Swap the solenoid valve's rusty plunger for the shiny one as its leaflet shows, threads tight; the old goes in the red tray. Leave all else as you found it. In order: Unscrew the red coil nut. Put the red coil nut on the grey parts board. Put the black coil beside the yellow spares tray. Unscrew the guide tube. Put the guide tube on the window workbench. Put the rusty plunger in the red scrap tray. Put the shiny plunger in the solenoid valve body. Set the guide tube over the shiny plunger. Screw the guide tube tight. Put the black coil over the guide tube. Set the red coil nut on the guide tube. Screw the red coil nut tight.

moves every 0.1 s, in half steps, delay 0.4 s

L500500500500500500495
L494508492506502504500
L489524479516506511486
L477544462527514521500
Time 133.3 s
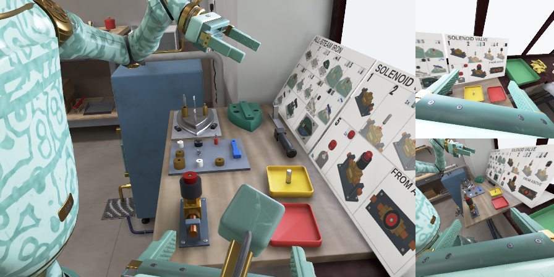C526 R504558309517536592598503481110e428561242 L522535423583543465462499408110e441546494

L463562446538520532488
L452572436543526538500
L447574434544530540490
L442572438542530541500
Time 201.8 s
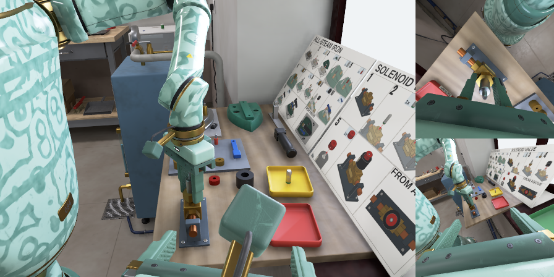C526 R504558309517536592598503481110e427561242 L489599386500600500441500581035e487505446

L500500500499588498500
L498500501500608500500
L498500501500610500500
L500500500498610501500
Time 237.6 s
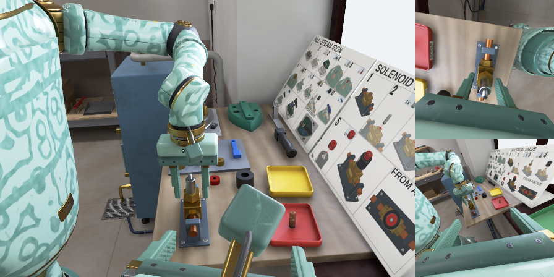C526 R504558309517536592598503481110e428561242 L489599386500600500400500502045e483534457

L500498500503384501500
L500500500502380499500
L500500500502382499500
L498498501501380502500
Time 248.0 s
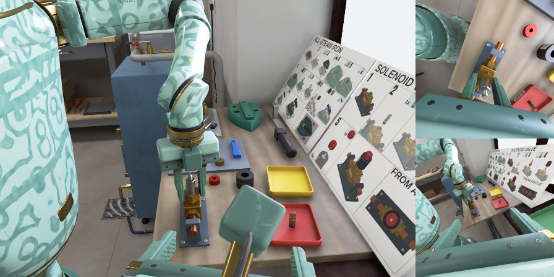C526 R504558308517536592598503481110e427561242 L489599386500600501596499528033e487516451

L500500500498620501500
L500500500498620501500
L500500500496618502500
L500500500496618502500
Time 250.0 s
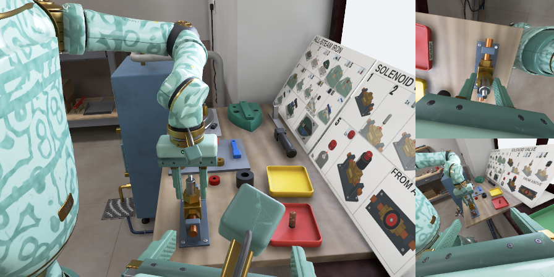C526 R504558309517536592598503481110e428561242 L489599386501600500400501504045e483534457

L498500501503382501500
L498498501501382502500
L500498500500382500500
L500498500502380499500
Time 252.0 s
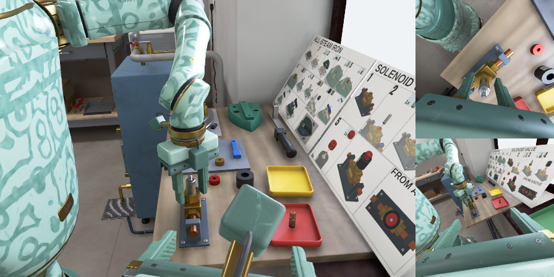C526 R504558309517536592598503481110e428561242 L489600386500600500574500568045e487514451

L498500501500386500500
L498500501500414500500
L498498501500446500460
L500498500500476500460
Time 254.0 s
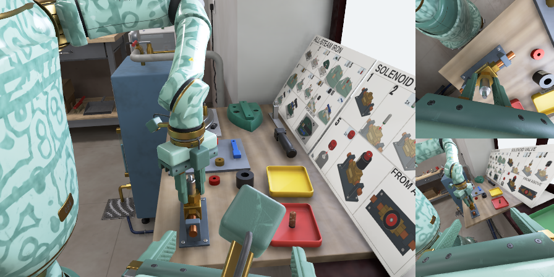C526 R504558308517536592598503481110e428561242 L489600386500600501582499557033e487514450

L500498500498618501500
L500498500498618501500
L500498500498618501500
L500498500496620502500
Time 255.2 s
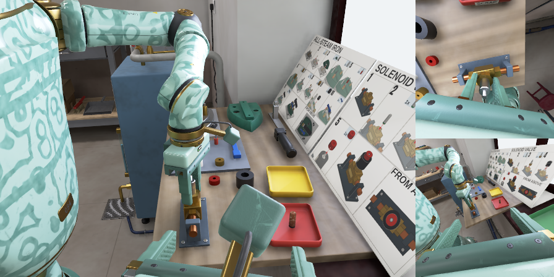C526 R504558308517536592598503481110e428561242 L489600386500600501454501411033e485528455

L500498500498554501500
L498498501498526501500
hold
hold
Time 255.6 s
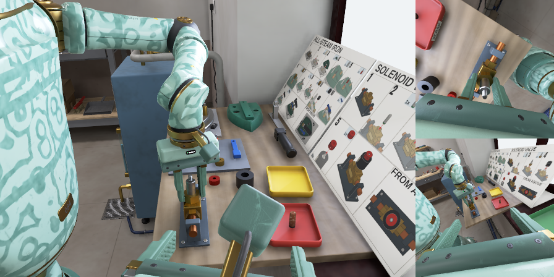C526 R504558309517536592598503481110e428561242 L489600386501600500402501479033e484532456

L500498500500500500512
hold
hold
L497500499
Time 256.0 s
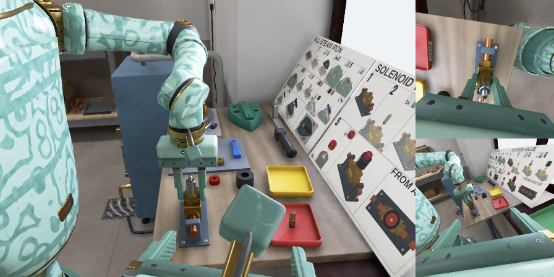C526 R504558308517536592598503481110e428561242 L489600386500600500400500505033e483534457

L497500499499490503500
L498500501501450502500
L500500500500406500500
L499498498500386500500
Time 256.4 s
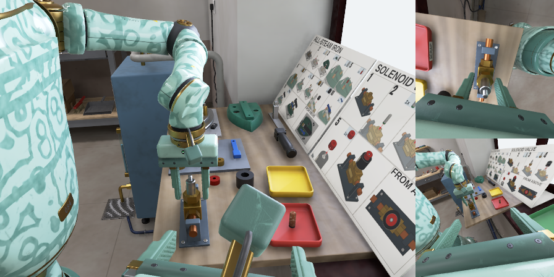C526 R504558309517536592598503481110e428561242 L489600386500600500400500505045e483533457

L498498501503382501500
L498498501503380501500
L500500500500382500500
L500500500500382500500
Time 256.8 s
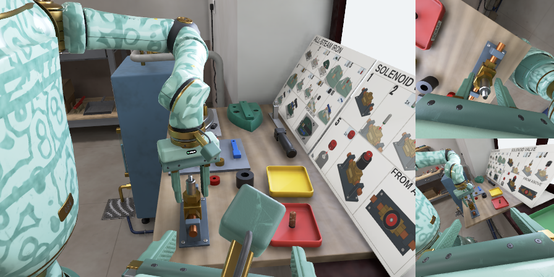C526 R504558309517536592598503481110e428561242 L489600386500600499409500459045e484532456

L498498501503382501500
L498498501503380501500
L500498500500382500500
L500500500500382500500
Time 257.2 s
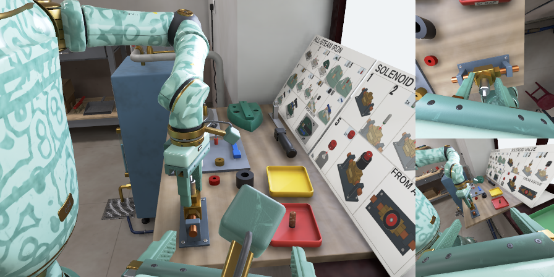C526 R504558309517536592598503481110e428561242 L489600386500600499475500403045e485527456

L500500500501382502500
L498500501503380501500
L498498501503382501500
L498498501501382502500e502486495
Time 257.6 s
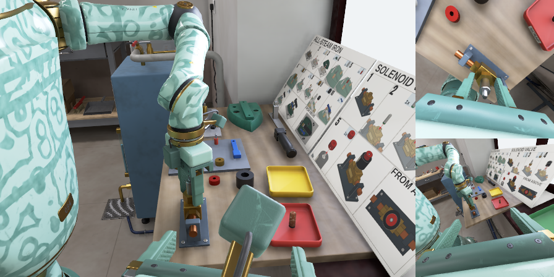C526 R504558309517536592598503481110e428561242 L489600386501600500560499420045e485523454

L500498500501380502500
L500500500500382500500
L500498500502382499500
L498498501501382502500
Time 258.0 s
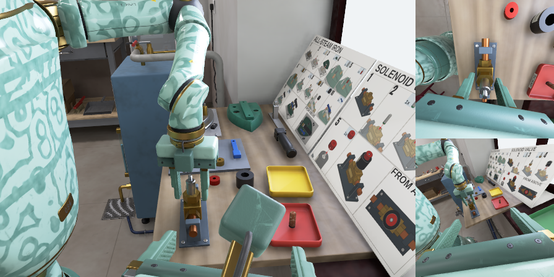C526 R504558309517536592598503481110e428561242 L489600386500600500600500496045e486518452

L498498501501382502500
L500500500500384500500
L500500500502382499500
L498498501501380502500
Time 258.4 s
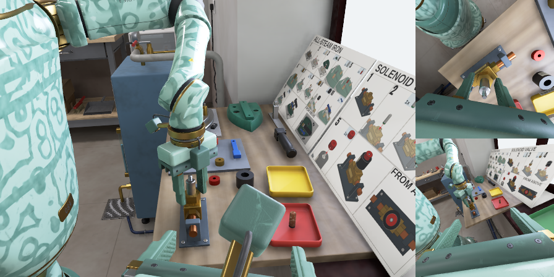C526 R504558309517536592598503481110e428561242 L489600386500600500565500576045e487515451

L498498501501386502500
L500500500500414500500
L500500500500448500460
L500498500500476500460
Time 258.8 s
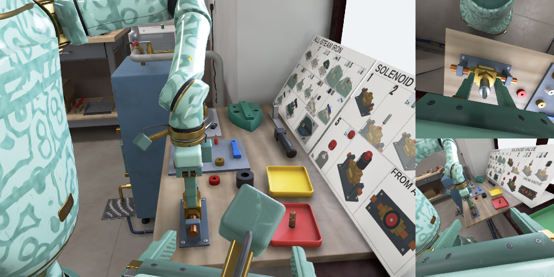C526 R504558309517536592598503481110e428561242 L489600386500600500483500599045e487510448

L500498500500492500464
hold
L498498501500510500500
L498498501500550500500
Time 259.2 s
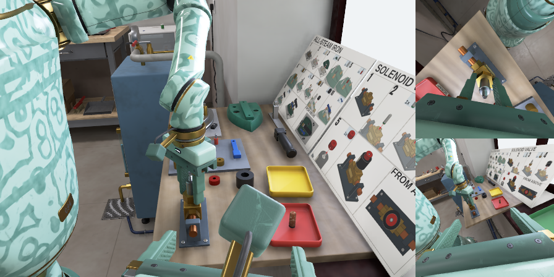C526 R504558309517536592598503481110e428561242 L489600386500600500433500574033e487506446

L498498501499594498500
L498498501499614498500
L498498501497618499500
L498498501497620499500
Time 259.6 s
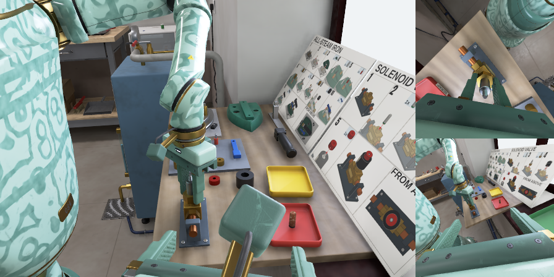C526 R504558308517536592598503481110e428561242 L489600386500600500438500578033e487506446

L498498501498618501500
L498498501498618501500
L498498501498618501500
L498498501498618501500
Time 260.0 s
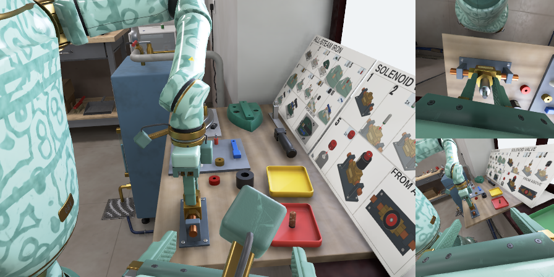C526 R504558308517536592598503481110e428561242 L489600386500600501517499599033e487510448

L498498501498618501500
L498498501498616501500
L498498501498618501500
L498498501498618501500
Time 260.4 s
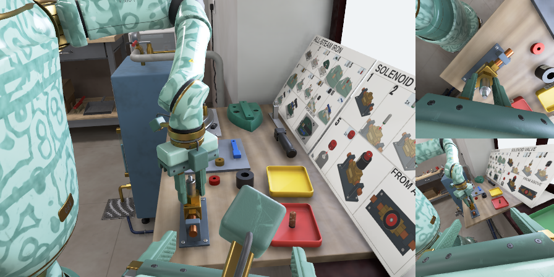C526 R504558308517536592598503481110e428561242 L489600386500600501587499549033e487515450

L499498503498618501500
L500498500498618501500
L500498500498616501500
L500498500498598501500
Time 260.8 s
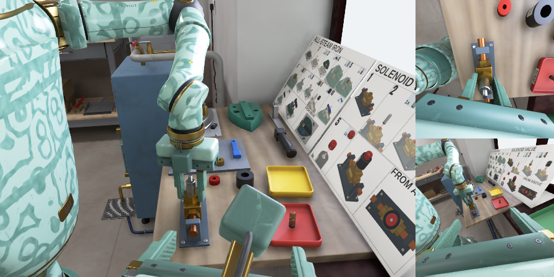C526 R504558308517536592598503481110e428561242 L489600386501600501593500463033e486519452

L500498500498580501500
L500498500498562501500
L500498500498554501500
L500498500498546501500
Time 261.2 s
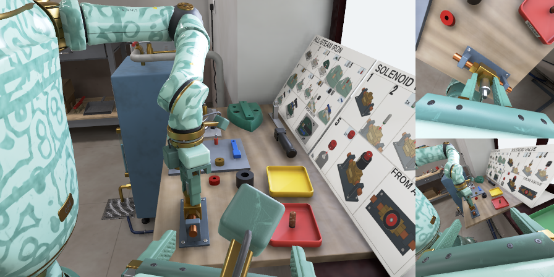C526 R504558309517536592598503481110e428561242 L489600386500600501533501405033e486524454

L500498500498538501500
L500498500496532502500
L500498500496528502500
L500498500498518501500
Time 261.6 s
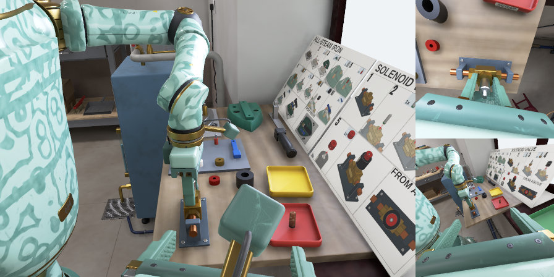C526 R504558309517536592598503481110e428561242 L489600386501600501487501401033e485526455

hold
hold
L500498500498514501500
L500498500498528501500
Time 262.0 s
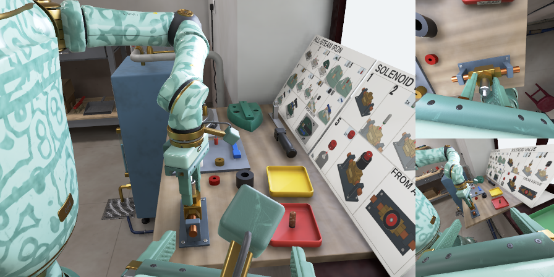C526 R504558308517536592598503481110e428561242 L489600386501600501467501406033e485528455

L500498500496534502500
L500498500496532502500
L500498500498520501500
L500498500498508501500
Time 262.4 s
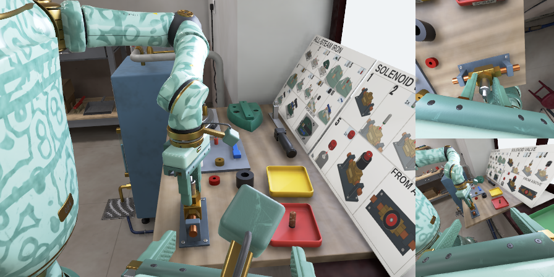C526 R504558309517536592598503481110e428561242 L489600386501600501458501409033e485528455

hold
hold
L500498500498504501515
hold
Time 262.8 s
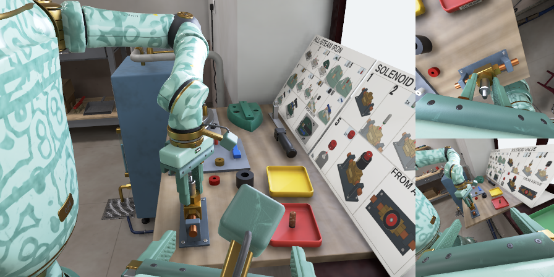C526 R504558309517536592598503481110e428561242 L489600386501600501444501417033e484529455

hold
hold
hold
hold
L498480501
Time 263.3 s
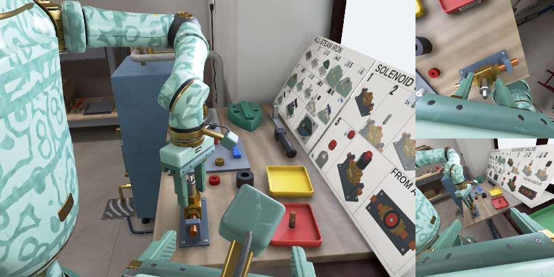C526 R504558309517536592598503481110e428561242 L489600386500600500443500418048e484529456

L498460501
L500434500
L503418503499500498503
L521424519496500491500
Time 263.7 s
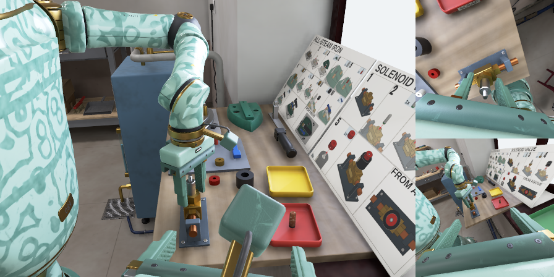C526 R504558309517536592598503481110e428561242 L489600386500600500442500418048e484529456

L541444539489498481503
L556482559485496476500
L564518566485496476503
L566540567486496473500
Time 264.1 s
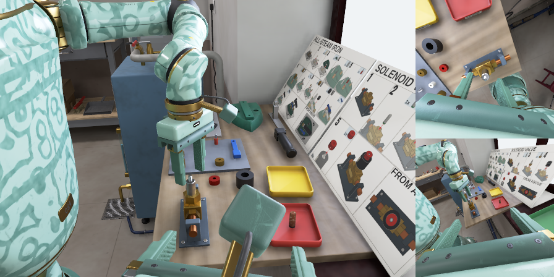C526 R504558309517536592598503481110e428561242 L489587386501600499442500418051e484520457

L563550564484496474504
L561556561484496474500
L559560560484496474500
L550560550485498476500
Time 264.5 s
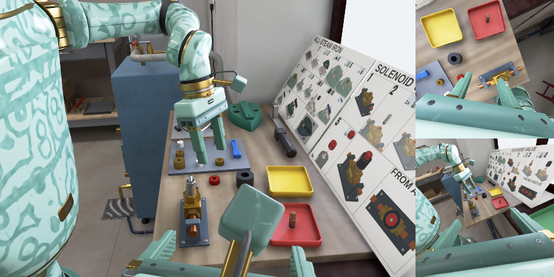C526 R504558309517536592598503481110e428561242 L500582397517598490444501417057e476521473

L541558543484498479503
L527544527488498483500
L513530514493498490500
L504516505
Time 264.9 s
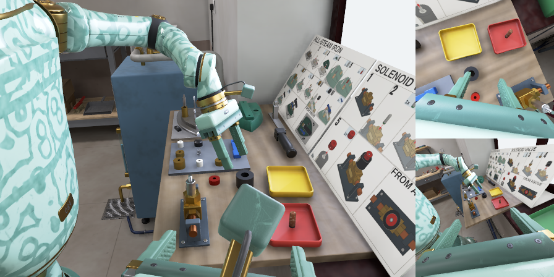C526 R504558309517536592598503481110e428561242 L515596412536591478447501415061e463532485

L501506502499500498500
hold
hold
hold
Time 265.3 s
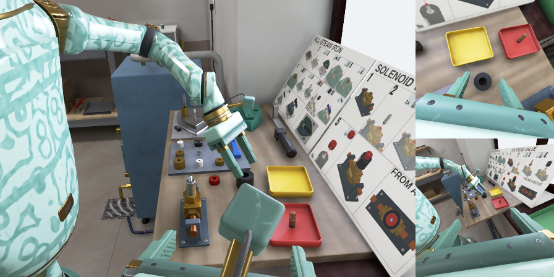C526 R504558309517536592598503481110e428561242 L520604417545585473448500415064e456538489

L499508498
L500520500499500498495
L500530500
L500536500498498501500
L499528498
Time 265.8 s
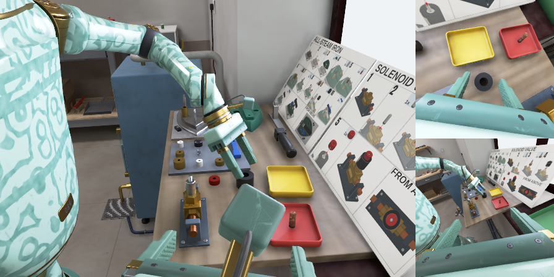C526 R504558309517536592598503481110e428561242 L520604417545585472447500415064e456538489

L499518498500500500500
L498508501
L498504501
hold
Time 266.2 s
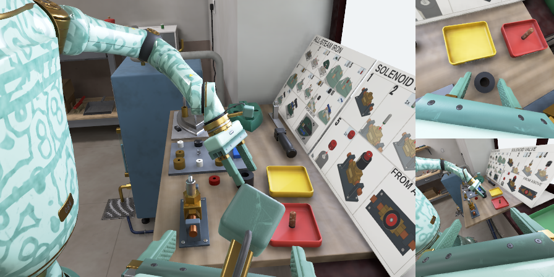C526 R504558309517536592598503481110e428561242 L521610417546584472448500415059e456542488

hold
L500498500500500500460
L500498500500500500460
L500498500500500500460
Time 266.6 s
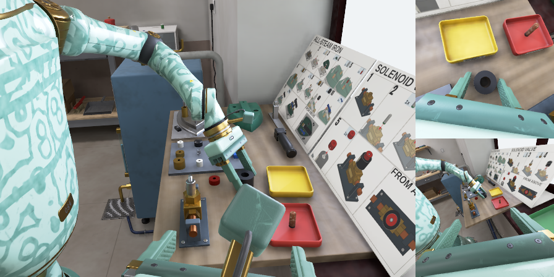C526 R504558309517536592598503481110e428561242 L521613416546585472448500415059e456543487

L498498501500500500490
L498498501500500500490
L500500500500500500490
hold
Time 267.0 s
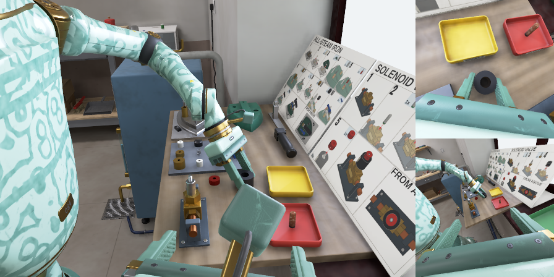C526 R504558309517536592598503481110e428561242 L521613416545585472448500415043e456543487

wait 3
L498482501
L497464497500502500500
L487440486500506500500
L475422472500512500500
L461420460500514500500
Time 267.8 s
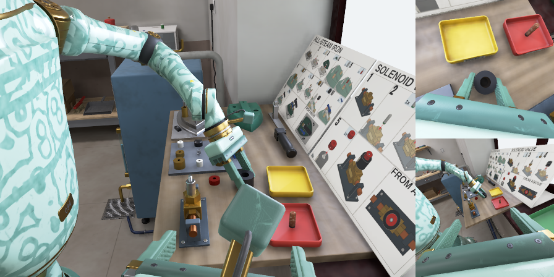C526 R504558309517536592598503481110e428561242 L521613416545585472448500415043e456543487

L453428453500514500500
L447432444500514500500
L446438441500514500500
L442444438500514500500
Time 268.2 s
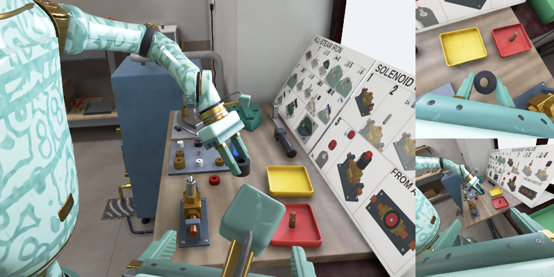C526 R504558309517536592598503481110e428561242 L517599413544584470443500418043e456538489

L437450436500514500500
L434462433498514501500
L437478436498514501500
L452506449500512500500
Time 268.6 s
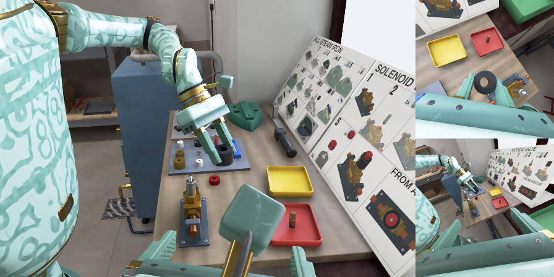C526 R504558309517536592598503481110e428561242 L505586401541584466435500424043e459533488

L469528470500510500500
L485532487
L494526496
L497514499
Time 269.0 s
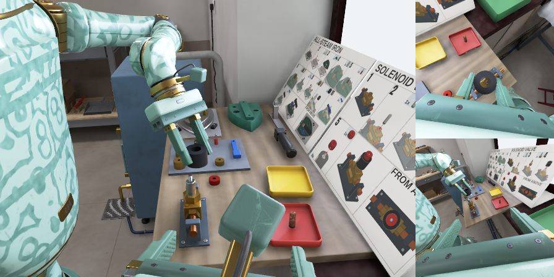C526 R504558309517536592598503481110e428561242 L493579389538584462429500430043e467532482

hold
hold
hold
hold
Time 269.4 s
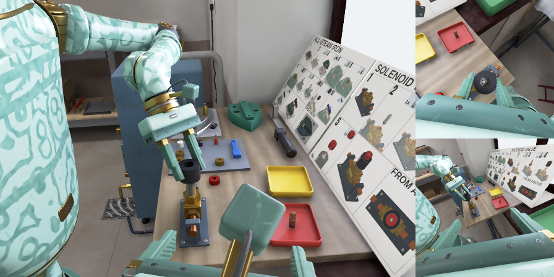C526 R504558309517536592598503481110e428561242 L489586385536584460426500433043e468537479

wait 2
L501500502
L503502501
L503504501
L500506500
L498508501
L498510501
L500510500
